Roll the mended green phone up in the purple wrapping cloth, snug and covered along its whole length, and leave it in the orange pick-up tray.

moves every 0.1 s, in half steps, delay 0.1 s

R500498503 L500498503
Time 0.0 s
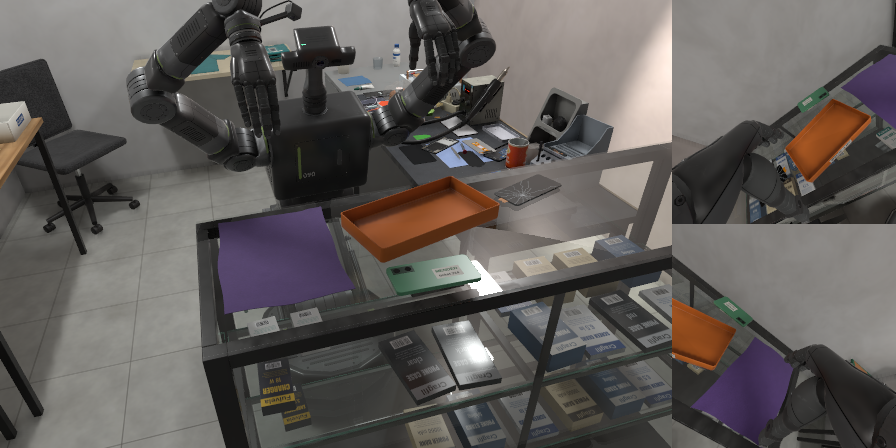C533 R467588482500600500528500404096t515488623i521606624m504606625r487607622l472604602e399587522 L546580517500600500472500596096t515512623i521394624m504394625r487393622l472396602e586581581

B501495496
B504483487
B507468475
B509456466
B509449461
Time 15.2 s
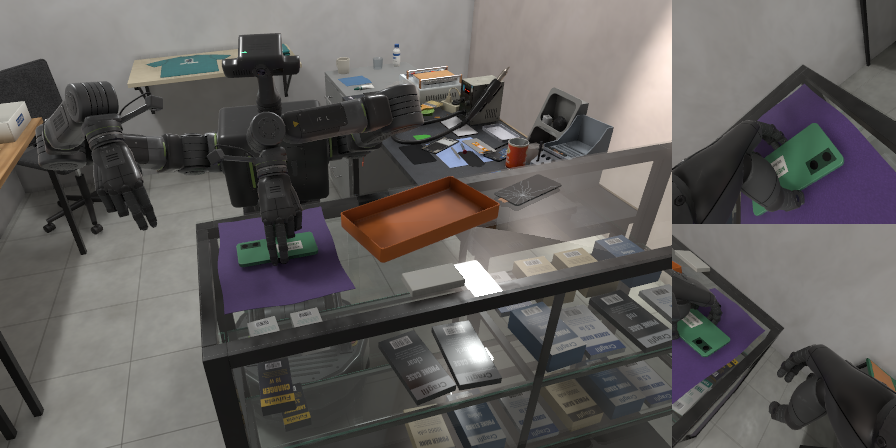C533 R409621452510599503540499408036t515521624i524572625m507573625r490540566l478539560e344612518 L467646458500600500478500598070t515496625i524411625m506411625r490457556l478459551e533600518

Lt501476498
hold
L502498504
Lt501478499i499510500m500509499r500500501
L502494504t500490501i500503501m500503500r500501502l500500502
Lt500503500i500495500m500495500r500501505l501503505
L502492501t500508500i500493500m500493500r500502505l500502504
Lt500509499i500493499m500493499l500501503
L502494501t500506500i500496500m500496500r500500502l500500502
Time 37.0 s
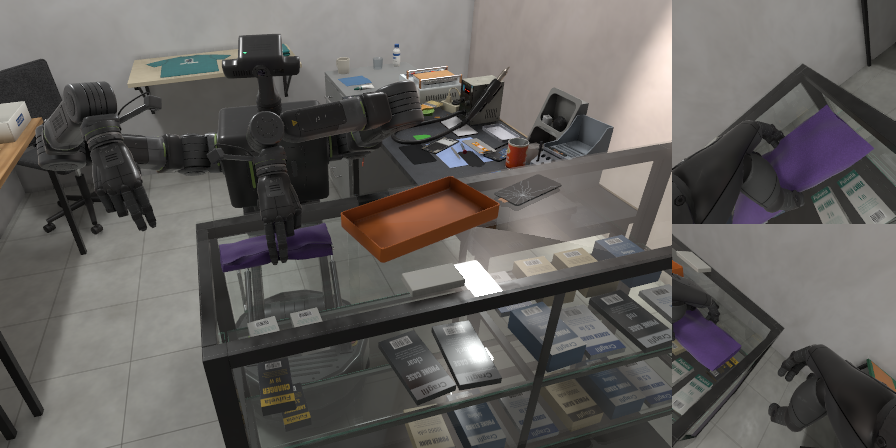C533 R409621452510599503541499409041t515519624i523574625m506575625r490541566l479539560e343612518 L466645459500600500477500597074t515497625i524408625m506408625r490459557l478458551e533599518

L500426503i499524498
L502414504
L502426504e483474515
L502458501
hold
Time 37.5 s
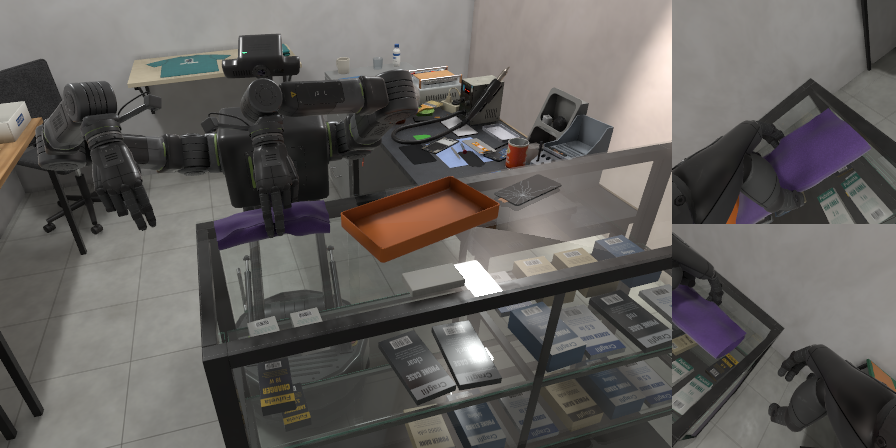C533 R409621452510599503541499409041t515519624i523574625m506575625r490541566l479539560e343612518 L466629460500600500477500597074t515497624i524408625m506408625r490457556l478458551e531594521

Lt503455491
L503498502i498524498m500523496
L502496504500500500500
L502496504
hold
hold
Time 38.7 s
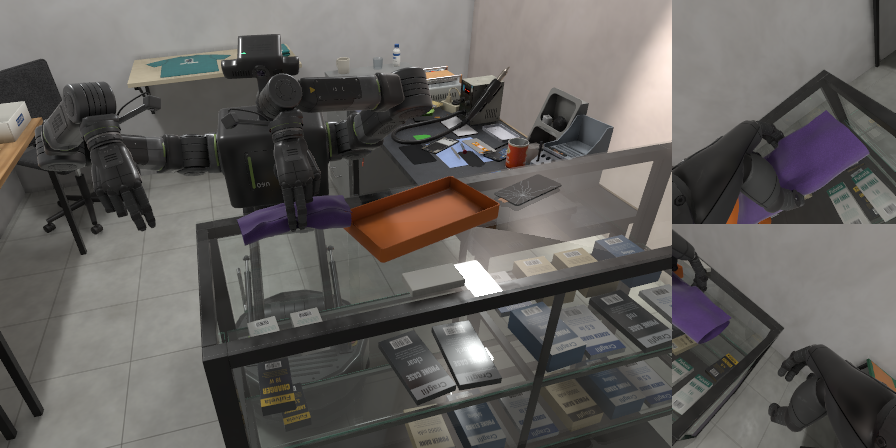C533 R409621452510599503541499409041t515519624i523574625m506575625r490541566l479539560e343612518 L479629463500600500473500596072t515497625i524409625m507410625r490457556l478458551e541594526

L608500532500488500500e579514548
L609498530500488500500e578520550
L610498532501488498500e574524551
L610498532501490498500e569526552
L608498532501490498500e564528554
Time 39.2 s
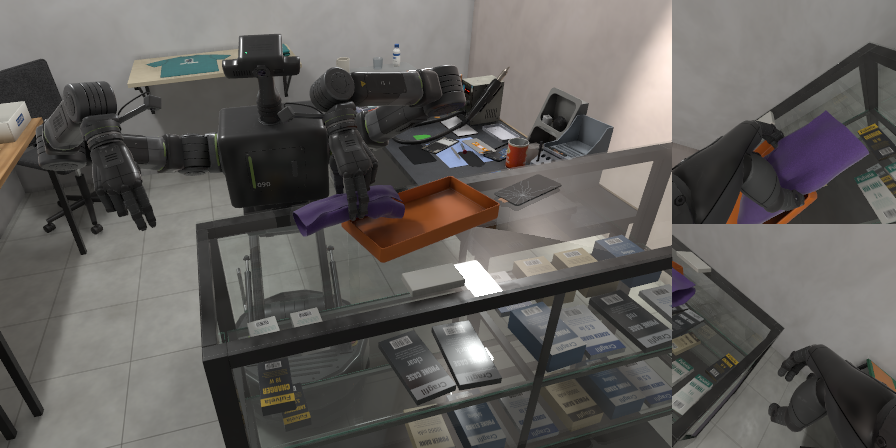C533 R409621452510599503541499409041t515519624i523574625m506575625r490541566l479539560e343612518 L506629470500600500463500593072t515496625i524409625m507410625r490457556l478458551e561598538

L608498532500488500500e562532557
L608498532500488500500e556534558
L609498530500488500500e552536557
L600498529500488500500e544534553
L565498521
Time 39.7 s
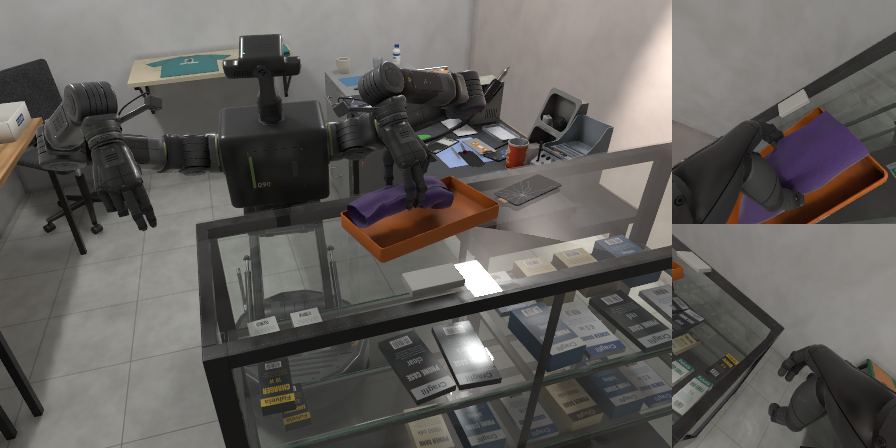C533 R409621452510599503541499409041t515519624i523574625m506575625r490541566l479539560e343612518 L533630478500600500455500589072t515496625i524410625m507410625r490457556l478458551e576606553

hold
L502494501
hold
L499496502
hold
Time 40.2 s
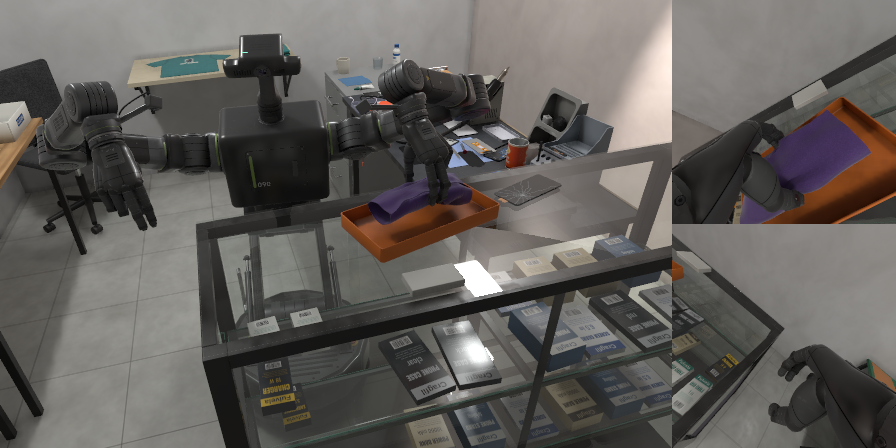C533 R409621452510599503541499409041t515519624i523574625m506575625r490541566l479539560e343612518 L541630480500600500452500588072t515496625i524410625m507410625r490457556l478458551e580609557

L499508502
L498526499i499524498
L498544496
L498550499
L499548502
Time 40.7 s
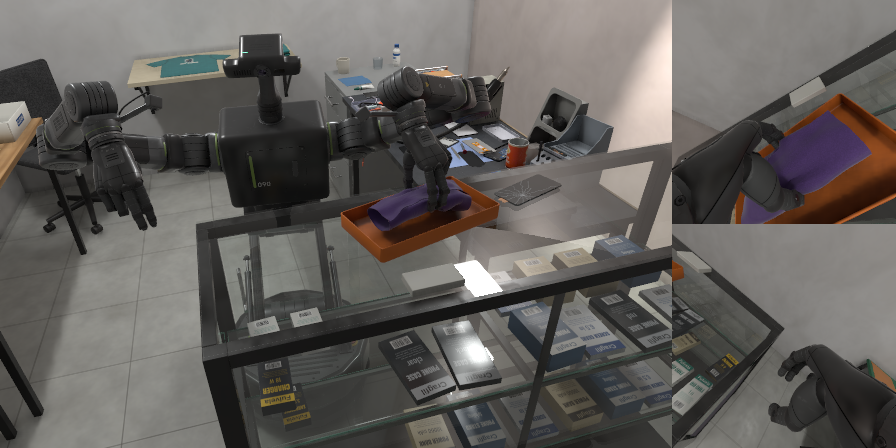C533 R409621452510599503541499409041t515519624i523574625m506575625r490541566l479539560e343612518 L541633480500600500452500588072t515496625i524410625m507410625r490457556l478458551e581611557

L500540503
L500528503
L499518502
L499508502
hold
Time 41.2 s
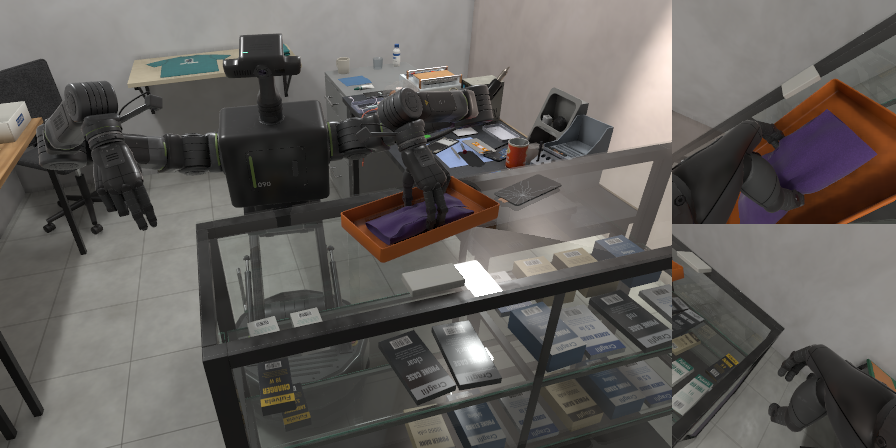C533 R409621452510599503541499409041t515519624i523574625m506575625r490541566l479539560e343612518 L541644480500600500452500588072t515496625i524410625m507410625r490457556l478458551e583615557

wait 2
Lt503459493i498521499m499520497r500500501
Lt501479501i499509502m499508500r500502503l501502502
Lt500503502i499495502m499494501r500501505l500501504
Lt500511500i500489500m499489500r500502505l500502505
Lt500512498i500489498m500488499r500501504
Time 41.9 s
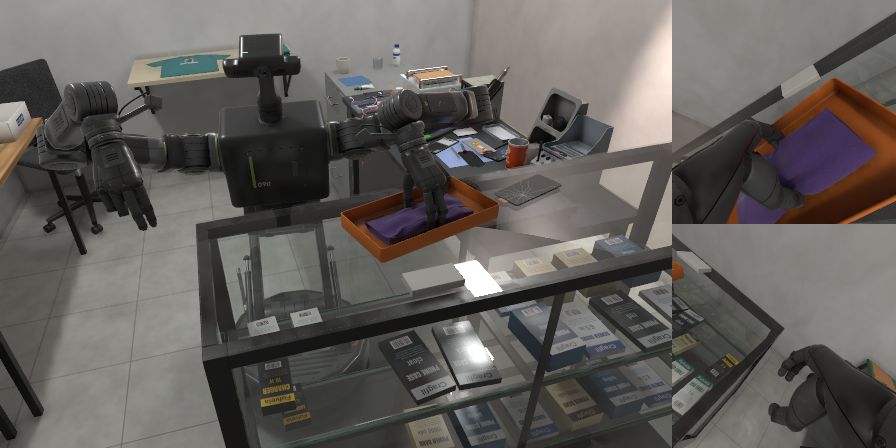C533 R409621452510599503541499409041t515519624i523574625m506575625r490541566l479539560e343612518 L541644479500600500452500588074t515497626i524408627m507409626r490459559l479460553e583615557

Li500493498m500493499r500500502l500500502
Lt500503499i500498500m500498500r500500502l501500502
Li500501500m500501500r500500502
Lt500499500r500500502l500500502
L500496503i500501500r500500502l500500502
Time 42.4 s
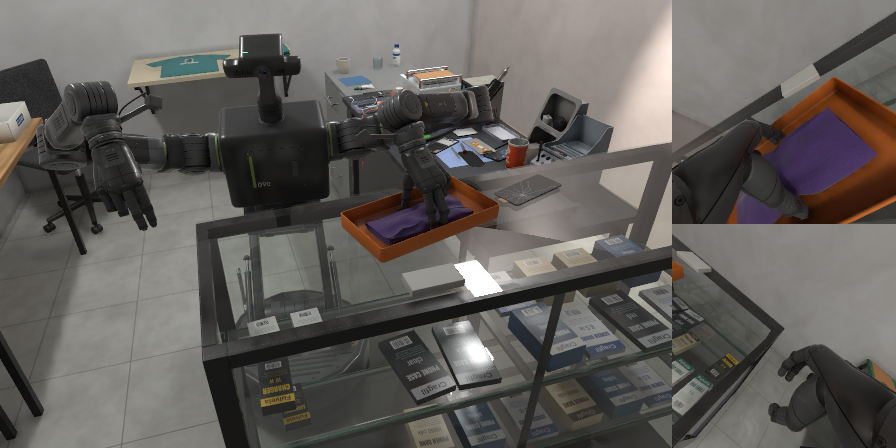C533 R409621452510599503541499409041t515519624i523574625m506575625r490541566l479539560e343612518 L541645479500600500452500588096t515508624i524398625m506398625r490459564l479461558e583615557

hold
L499494502
L499486502
L499472502e493484499
L500458503e490478500
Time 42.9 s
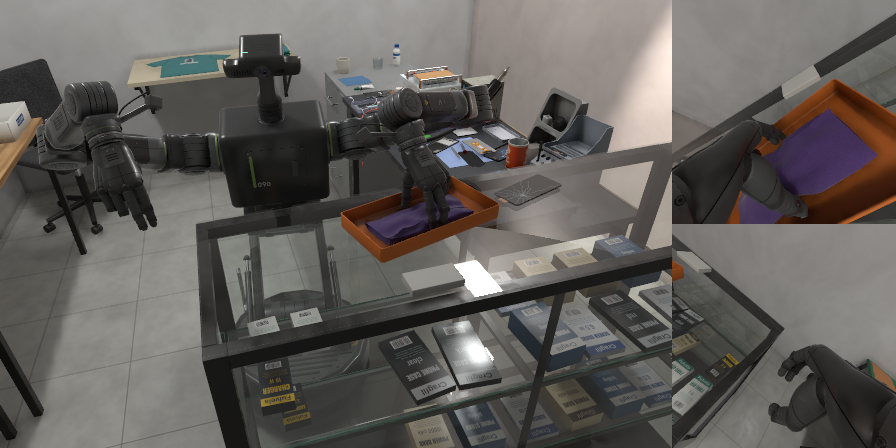C533 R409621452510599503541499409041t515519624i523574625m506575625r490541566l479539560e343612518 L541643479500600500452500588094t515507624i524399625m506399625r490459566l478461560e583615557

L499448502
L499438504
L498428509
L497418523
L494414539
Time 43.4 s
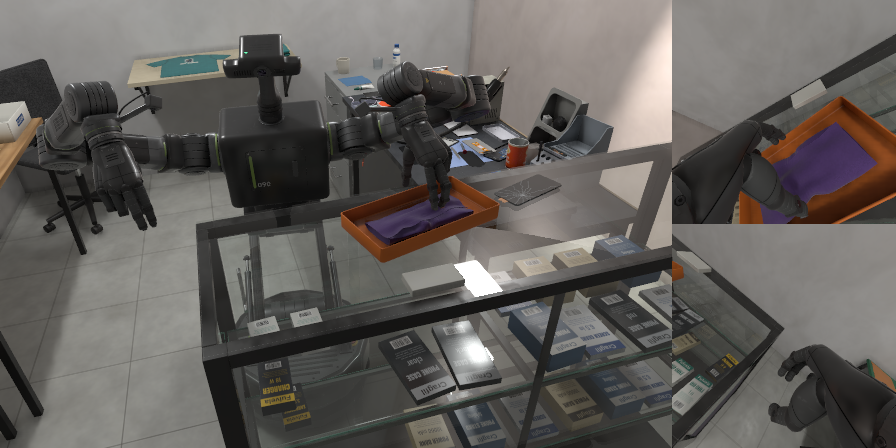C533 R409621452510599503541499409041t515519624i523574625m506575625r490541566l479539560e343612518 L541629480500600500452500588094t515507624i524399625m506399625r490459566l478461560e580609557

L494414552e486464517
L494414559e487464523
L494432549e489472517
L496464527e494486508
hold
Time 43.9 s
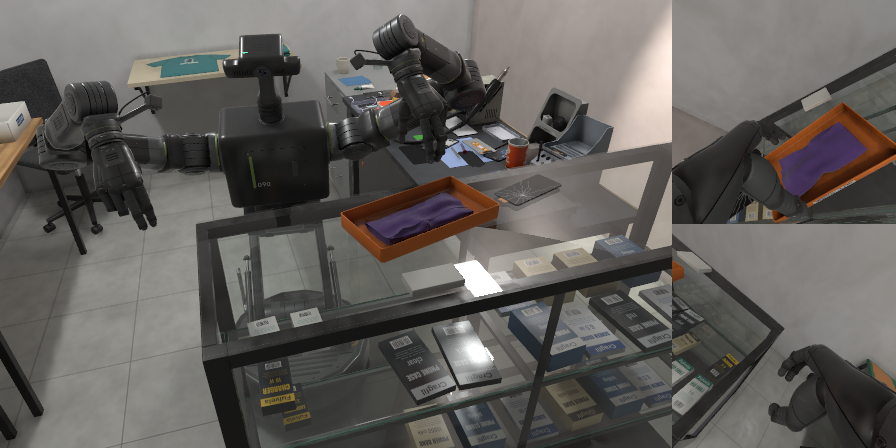C533 R409621452510599503541499409041t515519624i523574625m506575625r490541566l479539560e343612518 L540610492500600500452500588094t515507624i524399625m506399625r490459566l479461560e577602561

hold
hold
hold
hold
hold
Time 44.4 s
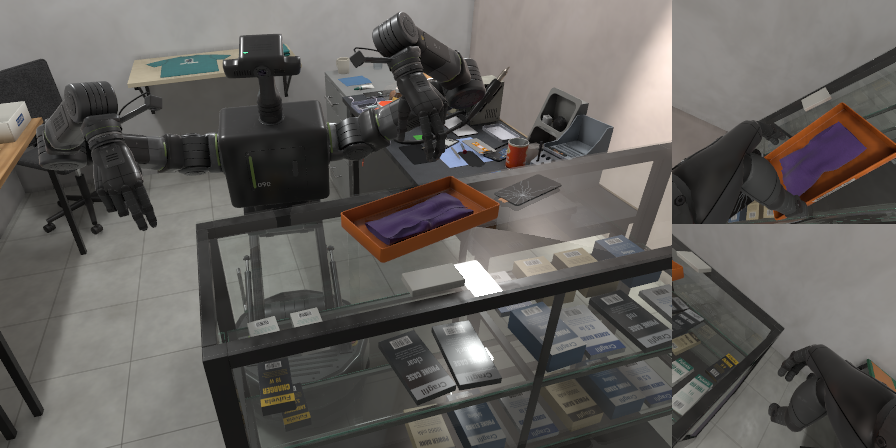C533 R409621452510599503541499409041t515519624i523574625m506575625r490541566l479539560e343612518 L540610492500600500452500588094t515507624i524399625m506399625r490459566l479461560e577601561

hold
hold
hold
hold
hold
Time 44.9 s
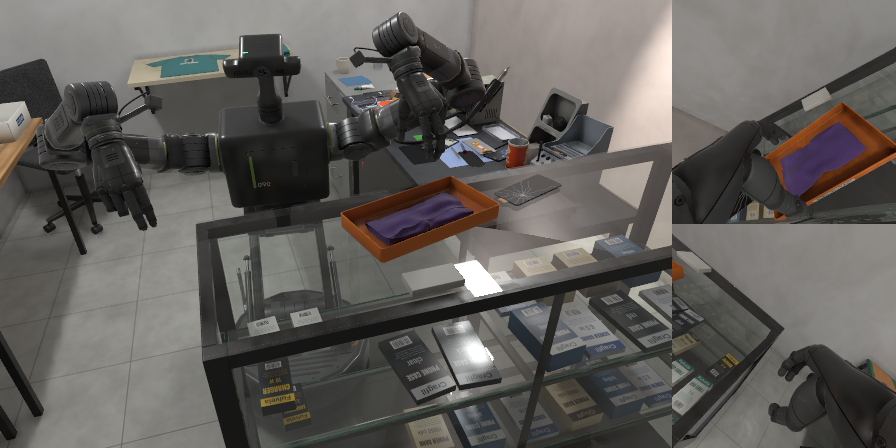C533 R409621452510599503541499409041t515519624i523574625m506575625r490541566l479539560e343612518 L540610492500600500452500588094t515507624i524399625m506399625r490459566l479461560e577601561

hold
hold
hold
hold
hold
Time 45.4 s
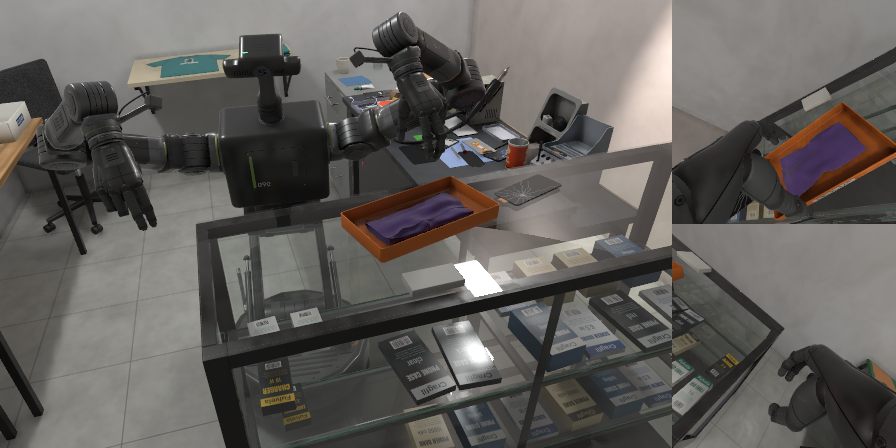C533 R409621452510599503541499409041t515519624i523574625m506575625r490541566l479539560e343612518 L540610492500600500452500588094t515507624i524399625m506399625r490459566l479461560e577601561

done
